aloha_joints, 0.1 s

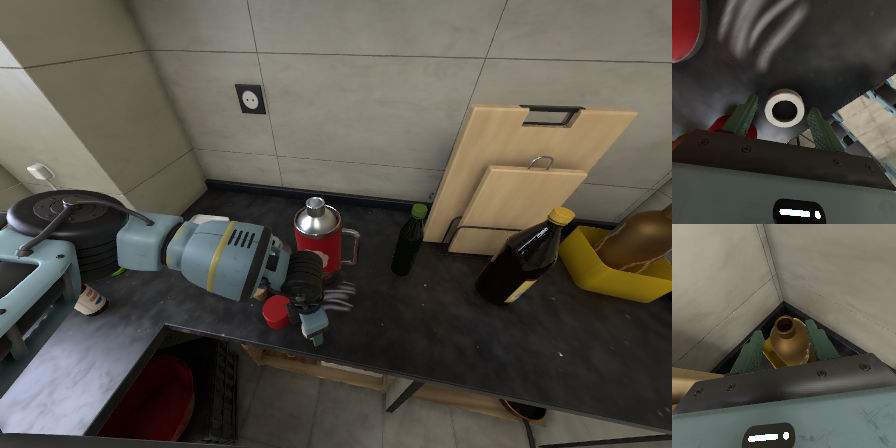R joints 80 73 -36 79 35 -68 -132, 581 -725 316, 56 -62 -55, -73 -68 1, 58. L joints 112 22 -115 106 -101 65 25, 419 72 17, 0 -1 -100, -89 -46 0, 70. Torso joints 417. Base. Head 3 43. Camera 191 4 569, 73 3 -68, 5 -100 0
[1.955, 0.378, -2.012, 1.852, -1.766, 1.139, 0.431, 0.64, 1.404, 1.271, -0.622, 1.382, 0.608, -1.187, -2.304, 0.53, 0.417, 0.000, 0.000, 0.000, 0.046, 0.752]

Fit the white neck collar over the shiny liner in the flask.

[1.955, 0.378, -2.012, 1.852, -1.766, 1.139, 0.431, 0.27, 1.404, 1.271, -0.622, 1.383, 0.608, -1.187, -2.303, 0.53, 0.417, 0.000, 0.000, 0.000, 0.044, 0.751]
